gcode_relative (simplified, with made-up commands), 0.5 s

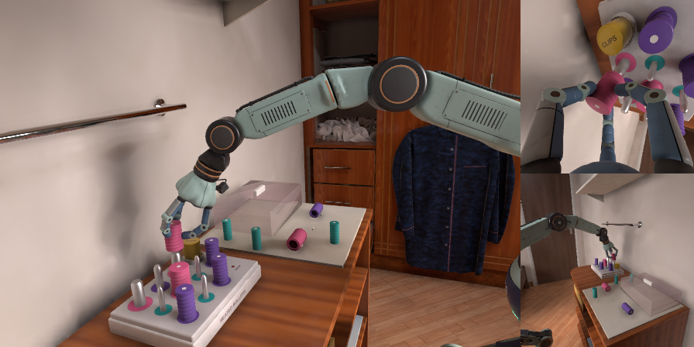R 734 254 156, 49 19 -85, -69 67 -25, 35, tips 0 -27 147, 18 11 144, -23 16 146. Base. Camera 223 850 486, 42 -87 -27, -91 -42 -7

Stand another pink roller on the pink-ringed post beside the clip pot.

G91 G1 X0.3 Y-0.5 Z-28.6 A0.0 B0.0 C0.0 S35.4
M100 (thumb) 0.0 -3.3 1.0
M100 (index) 3.5 1.9 1.0
M100 (middle) -2.9 2.0 1.0
